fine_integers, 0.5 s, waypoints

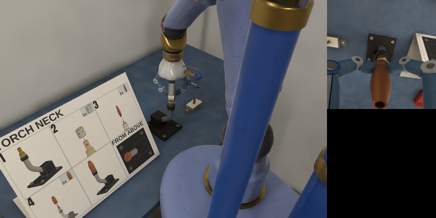R 407 4 1014, 0 -1 -100, 0 100 -1, 21, tips 0 -20 131, 16 9 131, -16 8 131. Base. Camera -265 391 1619, 67 -36 -65, -46 -89 2
40682,402,101403,29,-31401,118,2139,0,-1963,13099,1574,936,13090,-1632,794,13113,0,0,0

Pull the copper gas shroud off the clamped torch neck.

40247,-1458,107307,447,-31368,98,685,0,-494,12044,-238,-448,11387,410,-254,11357,1,-3,0
